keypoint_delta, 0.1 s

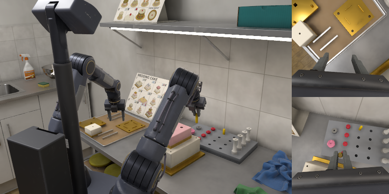R 253 555 1292, 24 86 44, 88 0 -48, 12. L -186 607 1380, 1 97 25, 100 0 -5, 64. Base. Camera 749, -1 33 94, 100 3 0

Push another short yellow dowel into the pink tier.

R454477489510500494489500506 L500500500 B500500500
